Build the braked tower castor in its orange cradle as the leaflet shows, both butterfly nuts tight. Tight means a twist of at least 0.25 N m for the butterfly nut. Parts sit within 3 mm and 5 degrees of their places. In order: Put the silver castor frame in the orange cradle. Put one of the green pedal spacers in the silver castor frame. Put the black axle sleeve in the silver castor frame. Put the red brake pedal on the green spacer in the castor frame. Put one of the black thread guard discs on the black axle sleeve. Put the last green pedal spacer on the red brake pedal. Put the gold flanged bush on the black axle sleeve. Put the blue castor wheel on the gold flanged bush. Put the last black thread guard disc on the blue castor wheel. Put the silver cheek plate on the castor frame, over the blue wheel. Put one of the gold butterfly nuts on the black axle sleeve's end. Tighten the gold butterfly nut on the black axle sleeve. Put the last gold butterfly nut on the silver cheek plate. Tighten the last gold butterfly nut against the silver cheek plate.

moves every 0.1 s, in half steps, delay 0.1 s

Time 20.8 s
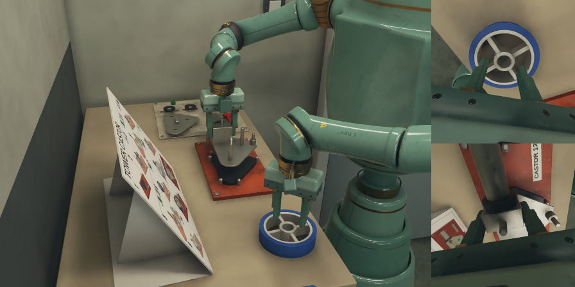C529 R504637511499600501598501520056e513585582 L539646429500600500412500547049e600581391

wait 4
L504498501
hold
hold
L502498500
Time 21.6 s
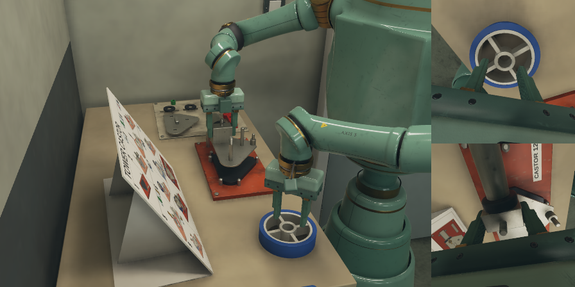C529 R504637511499600501598501520056e513585582 L539646429500600500412500547049e600580391

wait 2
R502498498498502498500
R502504498496502497500
R504510499
R504514501 L502498500
R502512500
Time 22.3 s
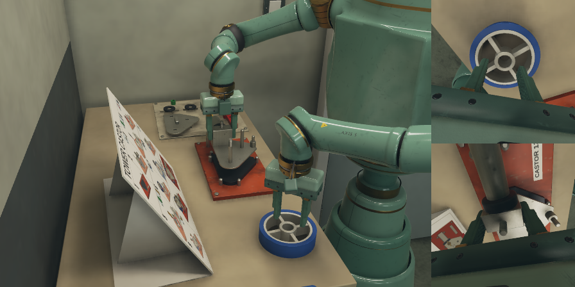C529 R504639511500600499598500519056e514587582 L539646429500600500412500547049e600580391

R502506500
R502506500
R502508500
R502508500
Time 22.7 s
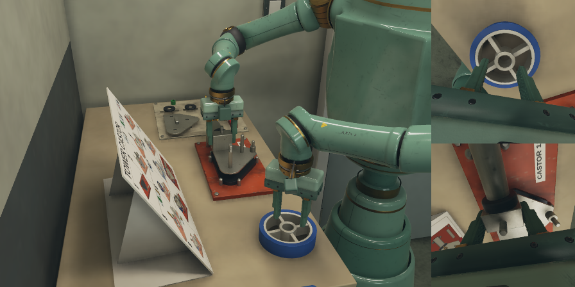C529 R504644511500600499598500520056e515589582 L539646429500600500412500547049e600580391

R502506500
R502506500
R502504498
R502502498
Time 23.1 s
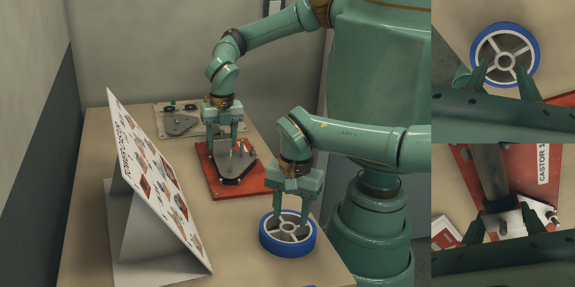C529 R504647511500600499598500520056e515590582 L539646429500600500412500547049e600580391

R502502500
hold
hold
hold
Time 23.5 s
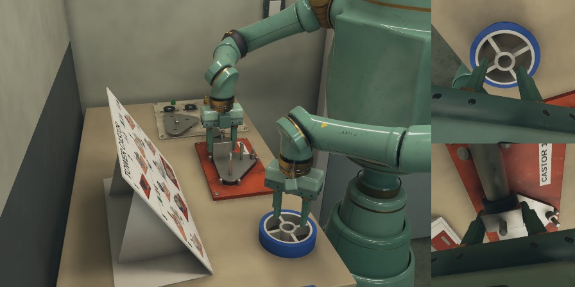C529 R504649511500600499598500520056e516591582 L539646429500600500412500547049e600580391

hold
hold
R502494500
hold
hold
R502500500500500502515
R502500500500500502510
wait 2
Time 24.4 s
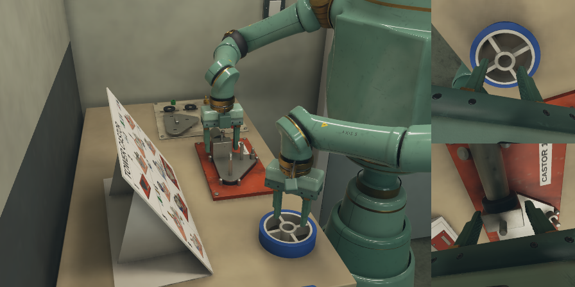C529 R504649511500600499598500520066e516591582 L540646429500600500412500547049e600580391

R502490500
R502470500
R501450508
R499438520500498500500
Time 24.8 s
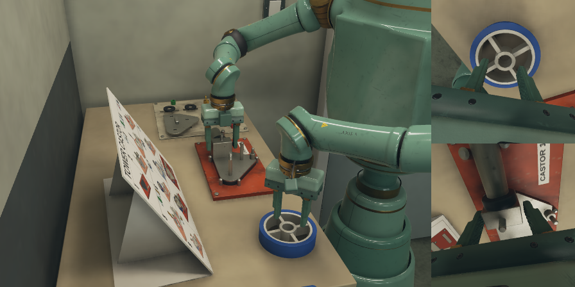C529 R504646511500600499598500520066e515590582 L540646429500600500412500547049e600580391

R496446548500492498500
R493470580500486498500
R489490600500484500500
R489496606500484500500
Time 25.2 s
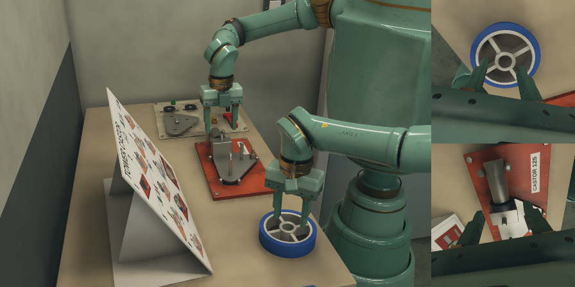C529 R503636520500600499597500525066e516583592 L540646429500600500412500547049e600580391

R488498608502482500500
R488500608502482500500
R489502606500484498500
R488504608500484498500
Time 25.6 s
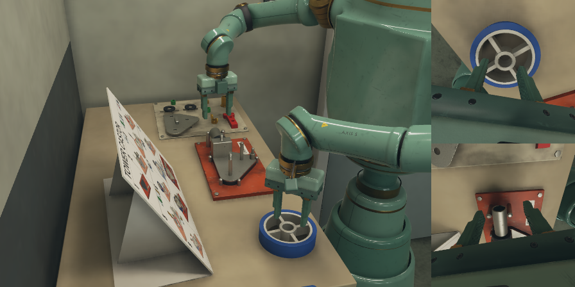C529 R500636546500600499592500539066e528571614 L540646429500600500412500547049e600580391

R488504608502484500500
R488506608502482500500
R489508606500482500500
R488512606500484500500
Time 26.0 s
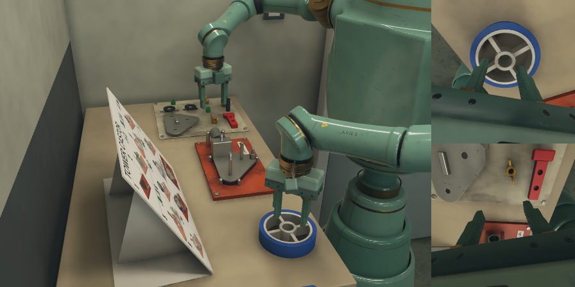C529 R498637565500600500587500549066e537561623 L540646429500600500412500547049e600580391

R489516604500484500500
R489522604500484500500
R489528591502484500500e522484512
R491536576502486502500
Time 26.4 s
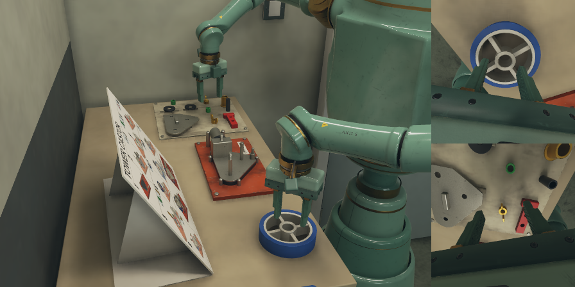C529 R495640587501600499581500559066e544551628 L540646429500600500412500547049e600580391

R494540550500490502500
R498538526500492500500
R501526508
R502512502
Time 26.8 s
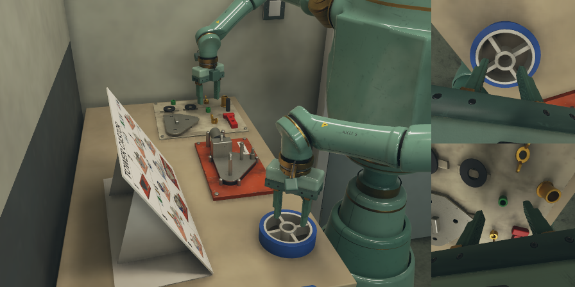C529 R493648599500600499575500566066e545552628 L540646429500600500412500547049e600580391

hold
R500498500
hold
R498508500502500500468
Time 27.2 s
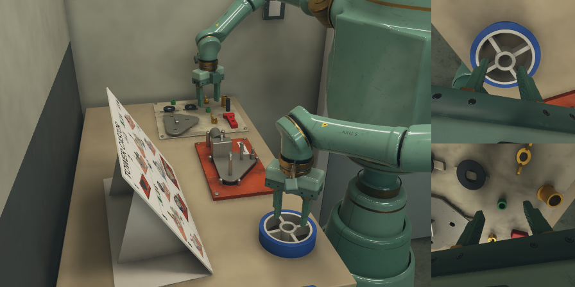C529 R493650600500600500575500566066e545553628 L540646429500600500412500547049e600580391

R498526498
R498536498
R500532500
R502520500
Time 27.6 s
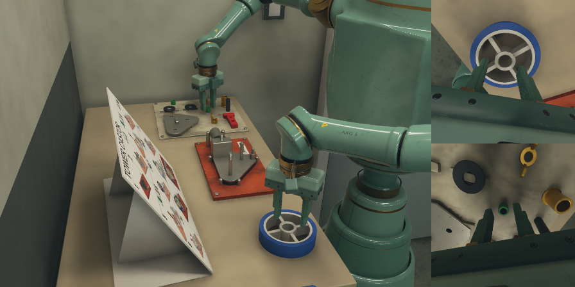C529 R493655599500600500575500566034e543556627 L540646429500600500412500547049e600580391

R502508500
hold
hold
hold
hold
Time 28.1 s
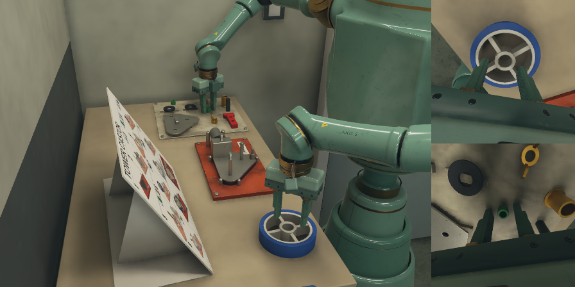C529 R493657599500600500575500566034e542557626 L540646429500600500412500547049e600580391

R498498500
hold
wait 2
R500500500500500500466
hold
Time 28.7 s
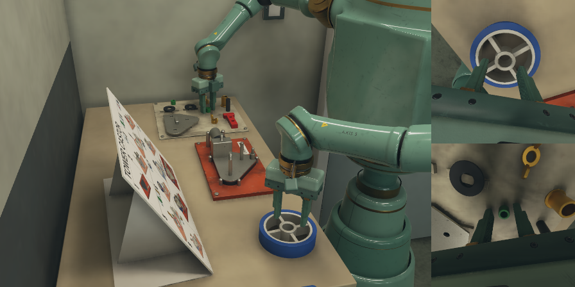C529 R493657599500600500575500566034e542557626 L540646429500600500412500547049e600580391

hold
hold
R502488500502498500500
R502472500
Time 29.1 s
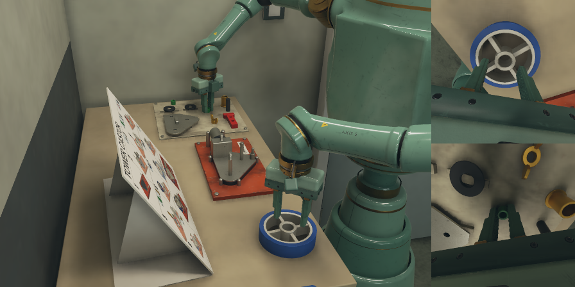C529 R493657599500600501575499566017e542557626 L540646429500600500412500547049e600580391

R504452490500492500500
R509436473498486500500
R514434452500480500500
R520442430500478500500
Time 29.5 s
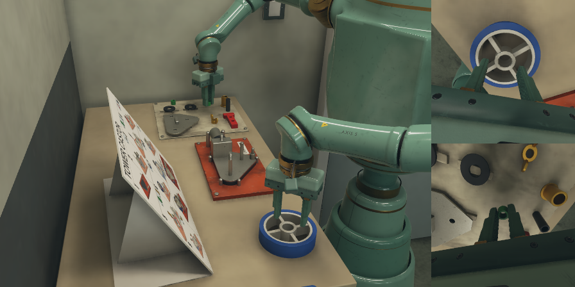C529 R493648597500600501571500570017e545553628 L540646429500600500412500547049e600580391

R522454415500476498500
R524464407498476498500
R524474403498476500500
R526480403500476500500
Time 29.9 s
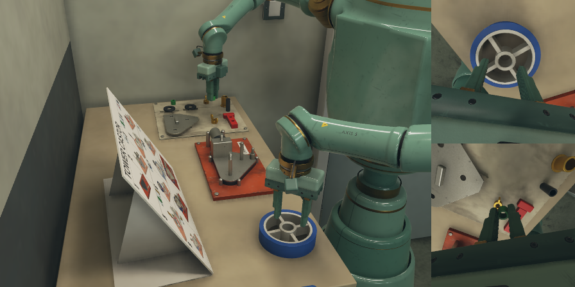C529 R498638580500600501558499582017e543553627 L540646429500600500412500547049e600580391

R527484401500476500500
R525488401498476500500
R527492401498476500500
R527494401500476500500
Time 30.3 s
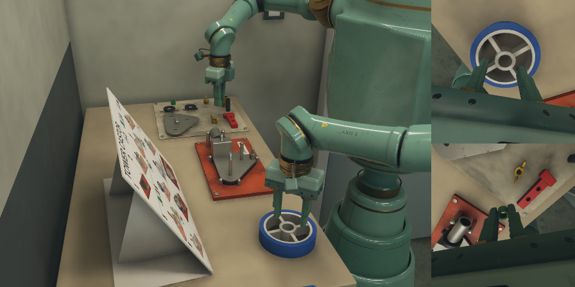C529 R504634556500600500540500592017e532566619 L540646429500600500412500547049e600580391

R527494401500476500500
R527496401500476500500e443548426
R527498401500476500500e446542420
R527498399498476500500e450536413
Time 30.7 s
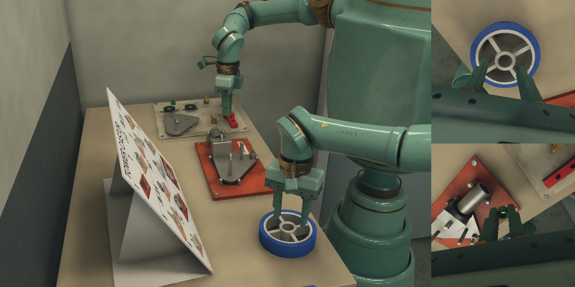C529 R509633538500600501526500597017e524575608 L540646429500600500412500547049e600580391

R527500401498478500500
R526502405498478500500
R523502413498478500500
R521504424500482500500
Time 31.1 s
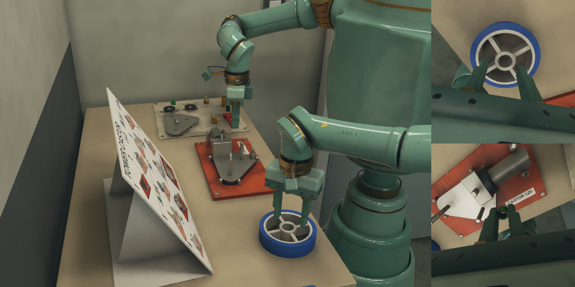C529 R515634514500600500507500600017e513583584 L540646429500600500412500547049e600580391

R515508444500486500500
R509514469498492500500
R504514487
R503510496
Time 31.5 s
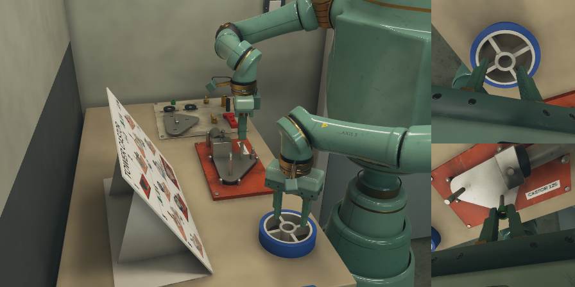C529 R518636504501600500498500600017e511585576 L540646429500600500412500547049e600580391

R500504500
hold
hold
hold
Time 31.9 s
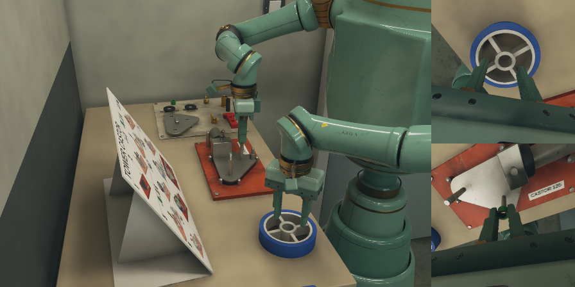C529 R518637504501600499498501600017e511586576 L540646429500600500412500547049e600580391

R502502502502500500500
R502504502502498500500
R502506502500490500500
R502510500500480500500
R502512500500476500500
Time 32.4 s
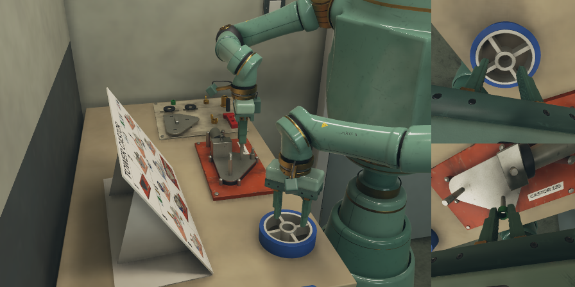C529 R518638504501600500495500600017e511586576 L540646429500600500412500547049e600580391

R500510500500478500500
R500506500500488500500
R500502500
hold
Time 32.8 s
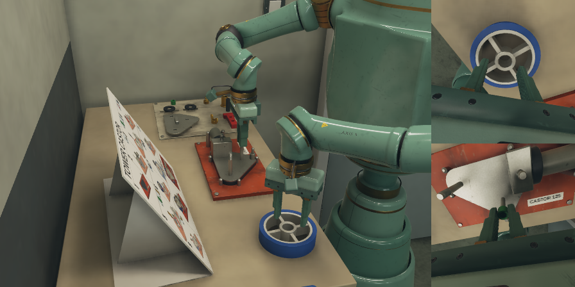C529 R518640504501600500481500598017e511586576 L540646429500600500412500547049e600580391

hold
R502514500
R502530500
R500538500
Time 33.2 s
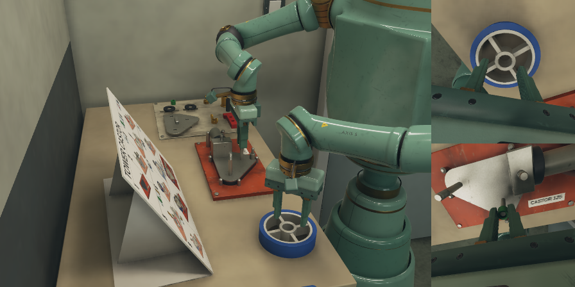C529 R518643504501600500481500598017e511586576 L540646429500600500412500547049e600580391

R500536500
R502534500
R502530500
R500520502
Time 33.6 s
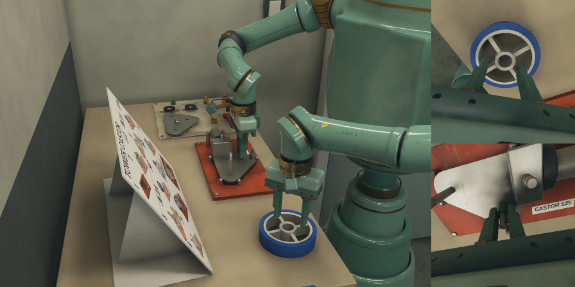C529 R518650504501600500481500598017e513590576 L540646429500600500412500547049e600580391

R500510500
R500504500
hold
R502502500500498500500
hold
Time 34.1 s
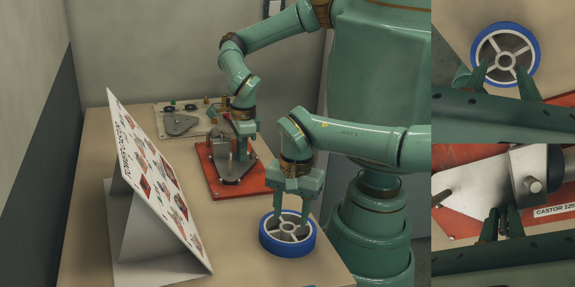C529 R518652504500600500481500598017e514591576 L540646429500600500412500547049e600580391

R502502500500500500515
R502502502500500500512
hold
hold
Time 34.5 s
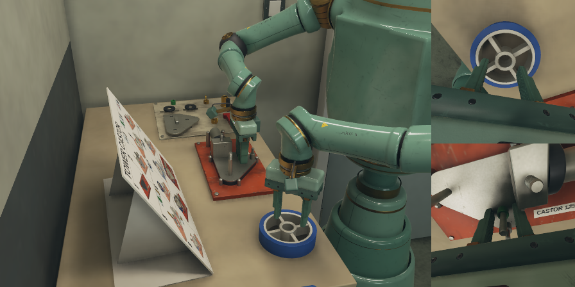C529 R518653504500600500480500598031e514592576 L540646429500600500412500547049e600580391

R500496500
R500480500
R500458500
R502432500
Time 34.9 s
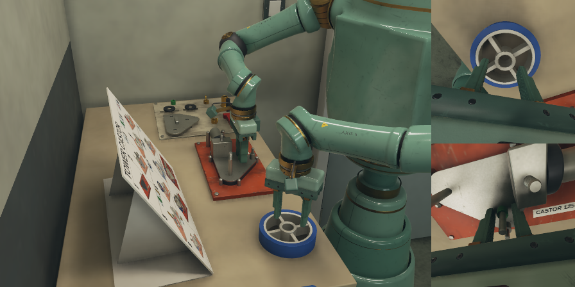C529 R518651504500600500480500598029e514591576 L540646429500600500412500547049e600580391

R501420506500502500500
R499434540500512498500
R495460576500520498500
R494480598500524500500
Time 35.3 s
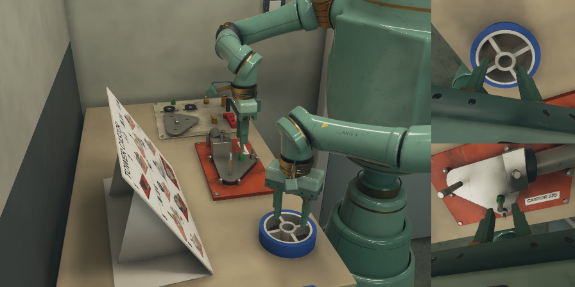C529 R518637507500600500484500599029e511584579 L540646429500600500412500547049e600580391

R495490605502526500500
R495494605502528500500
R494496607502528498500
R492498606500526500500
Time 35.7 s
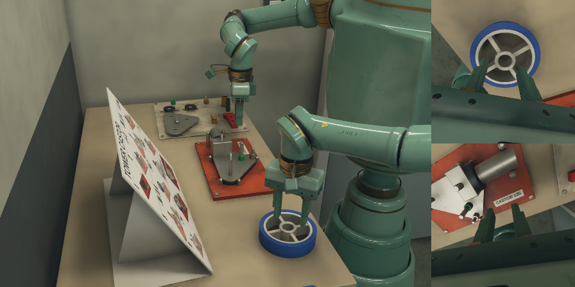C529 R516634529500600500502500600029e519578601 L540646429500600500412500547049e600580391

R492498606500526500500
R494498607502526500500
R495500605502526498500
R493502604500526500500
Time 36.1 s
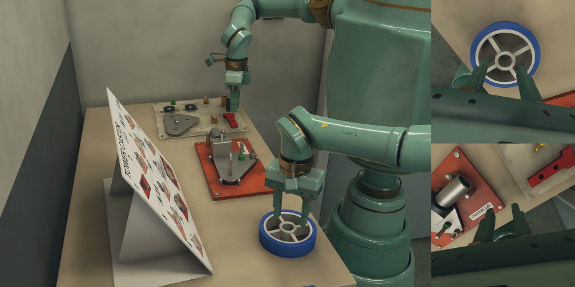C529 R515633551500600500522500598029e533565620 L540646429500600500412500547049e600580391

R493502604500526500500
R493504604500526500500e564436529
R493506604502526500500e564446527
R495508603502526500500
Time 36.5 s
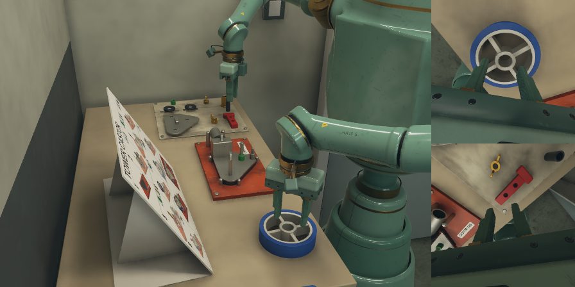C529 R513634573500600500540500592029e548549629 L540646429500600500412500547049e600580391

R495510601500526500500
R495514588500522500500
R496520574500518500500
R496524548502514500500
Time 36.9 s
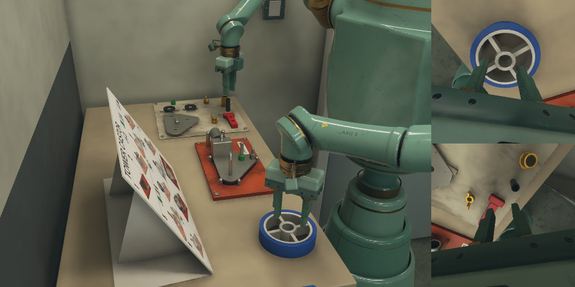C529 R511637596500600500558500582029e559541632 L540646429500600500412500547049e600580391

R498524524502508500500
R501516508
R502506502500502500500
hold
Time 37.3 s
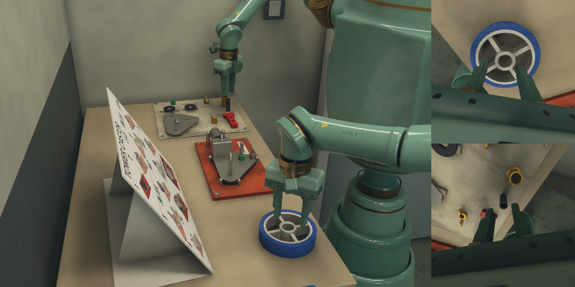C529 R511641601500600501562499579029e558541632 L540646429500600500412500547049e600580391

hold
R500516498500500500505
R500534498
R502542498
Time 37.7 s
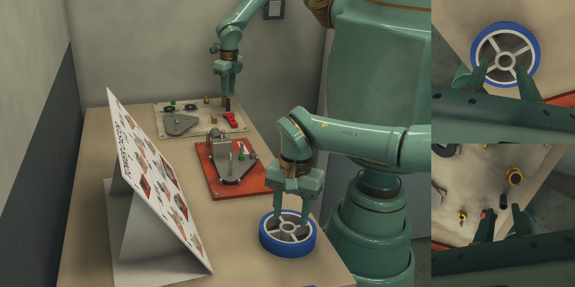C529 R511642601500600501562500578030e558542632 L540646429500600500412500547049e600580391

R500542498
R500534500
R502522500
R502510500
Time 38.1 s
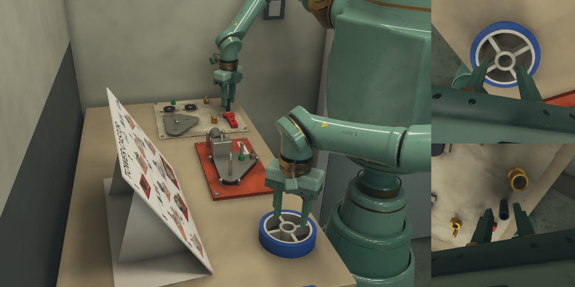C529 R511651601500600500562499578034e553546631 L540646429500600500412500547049e600580391

R500502500500500500500
R500500500
hold
R500500500500500500466
hold
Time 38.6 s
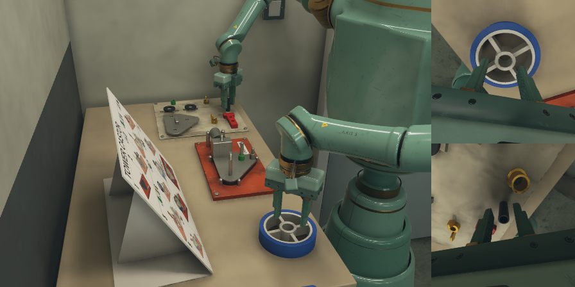C529 R511653601501600500562499578034e552547631 L540646429500600500412500547049e600580391

hold
hold
R502494500
R502478500500498500500
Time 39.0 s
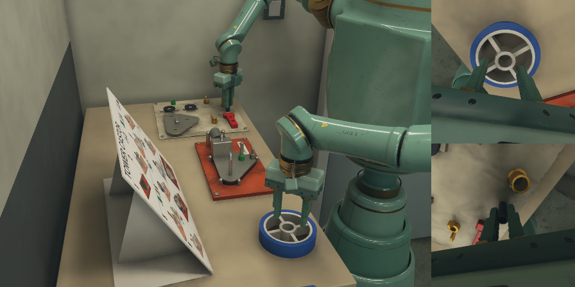C529 R511653601501600500562499578015e552547631 L540646429500600500412500547049e600580391

R501458496500496500500
R501438480500490500500
R501426460500484500500e520484503
R501430433500480500500
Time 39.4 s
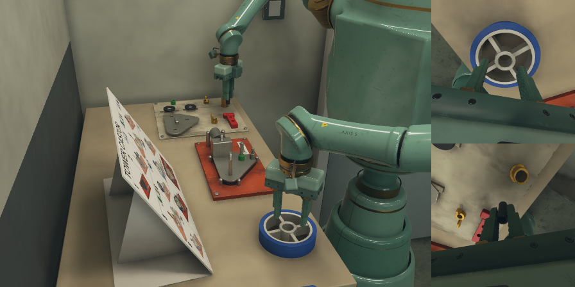C529 R511640596500600501557499582015e557543632 L540646429500600500412500547049e600580391

R498442415498478500500
R498456402498478498500
R499466396500478498500
R499474394500478500500
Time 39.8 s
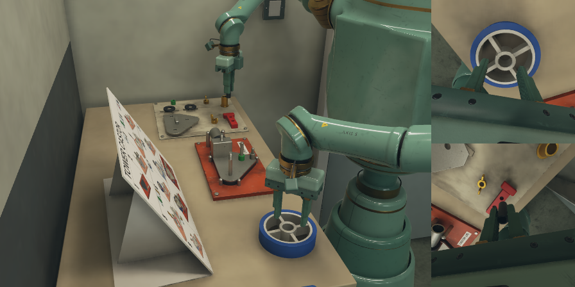C529 R511631580501600501545499589015e553545631 L540646429500600500412500547049e600580391

R498480390498478500500
R498484392498480500500
R498486390500478500500
R498488390500478500500
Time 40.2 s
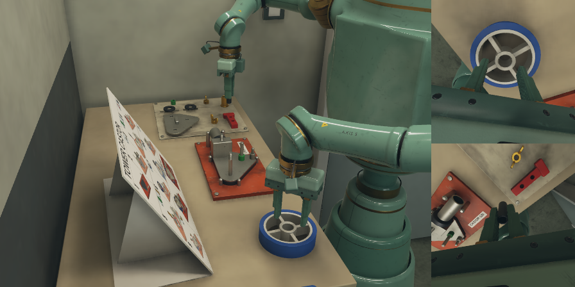C529 R511627557501600500530500595015e539558624 L540646429500600500412500547049e600580391

R500490392500480500500e424562420
R500492392500478500500
R500494392500478502500
R500496391498478502500
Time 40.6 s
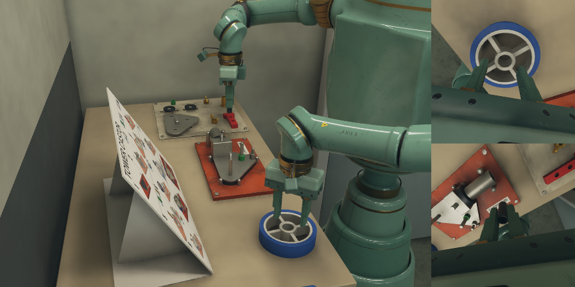C529 R510625534501600501514499599015e522572607 L540646429500600500412500547049e600580391

R498496390498478500500
R498498392498478500500
R500500392500480500500
R500500392500480502500
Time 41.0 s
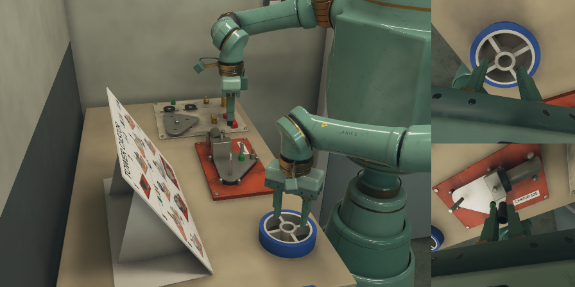C529 R510625507501600501496499600015e509578578 L540646429500600500412500547049e600580391

R501502397498480502500
R499504409498480502500
R498506425498484500500
R500512451498490500500e498494453
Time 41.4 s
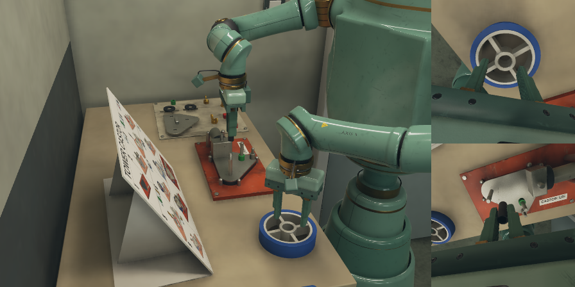C529 R510626489501600501483499599015e507578562 L540646429500600500412500547049e600580391

R500516474e499496480
R499514492498498500500
hold
R500502502
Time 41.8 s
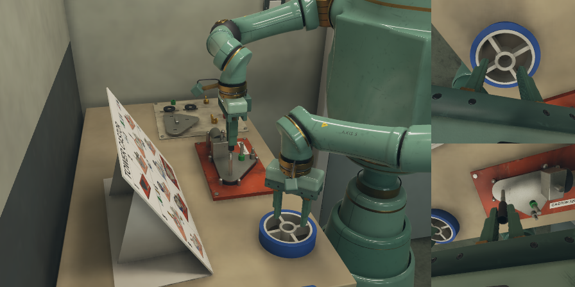C529 R510629484501600500480500598015e507578555 L540646429500600500412500547049e600580391

hold
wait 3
R500502500
R500506500500498502500
R500508500500490502500
